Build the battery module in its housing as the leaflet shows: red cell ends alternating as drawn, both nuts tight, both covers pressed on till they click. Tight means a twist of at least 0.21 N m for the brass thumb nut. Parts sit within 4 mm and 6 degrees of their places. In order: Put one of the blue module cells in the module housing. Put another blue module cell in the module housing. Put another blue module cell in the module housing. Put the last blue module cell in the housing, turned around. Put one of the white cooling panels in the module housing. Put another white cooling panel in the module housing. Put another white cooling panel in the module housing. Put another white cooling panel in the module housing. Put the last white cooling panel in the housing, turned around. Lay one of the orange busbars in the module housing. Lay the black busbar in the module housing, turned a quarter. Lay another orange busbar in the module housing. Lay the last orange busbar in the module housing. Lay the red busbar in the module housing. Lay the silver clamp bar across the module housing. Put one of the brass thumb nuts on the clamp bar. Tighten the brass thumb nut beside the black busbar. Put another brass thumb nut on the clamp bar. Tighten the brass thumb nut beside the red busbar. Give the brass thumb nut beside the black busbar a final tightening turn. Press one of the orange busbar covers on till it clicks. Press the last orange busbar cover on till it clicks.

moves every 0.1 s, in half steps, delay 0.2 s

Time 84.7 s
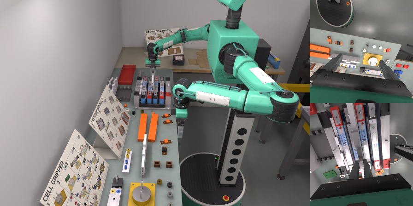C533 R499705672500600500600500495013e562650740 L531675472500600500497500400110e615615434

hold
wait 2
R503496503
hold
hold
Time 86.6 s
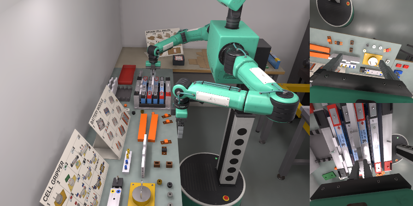C533 R500709672500600500600500495013e563651741 L530675472500600500497500400110e615615434

R502504501
hold
hold
R504498501
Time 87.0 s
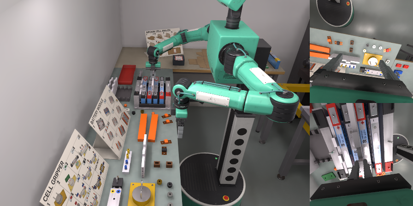C533 R500711672499600500600501495013e563652740 L530675472500600500497500400110e615615434

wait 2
R502512501
R502528501
R504540501500498500500
R502544501
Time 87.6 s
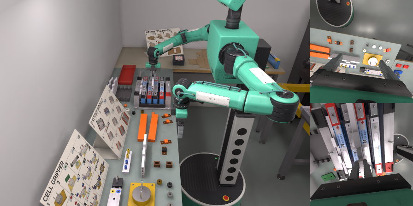C533 R500714672500600500600500495013e563653740 L530675472500600500497500400110e615615434

R504546501
R504544501500500500500e498512493
R504540501e497508495
R504534501
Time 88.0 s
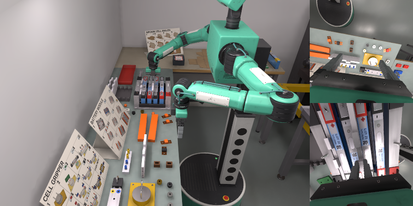C533 R500723672499600500600501496013e564656739 L530675472500600500497500400110e615615434

R504524501
R504516501
R504512501
R504510501
